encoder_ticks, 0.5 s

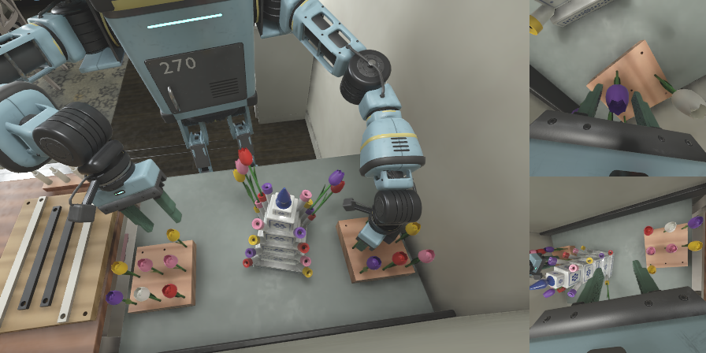R joints 110 39 -92 103 -94 72 70, 523 -132 393, 33 22 -92, -5 -97 -25, 52. L joints 88 27 -96 41 91 -73 46, 611 336 152, 1 1 -100, -52 85 0, 52. Torso joints 503. Base. Camera 763 27 853, -52 11 -85, 26 97 -3
3304,2495,1001,3215,981,2866,2845,52,3046,2359,955,2517,3081,1221,2572,52,503,0,0,2048

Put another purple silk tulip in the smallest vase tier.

3303,2495,1001,3214,981,2865,2845,52,3043,2357,956,2514,3081,1222,2571,26,503,0,0,2048
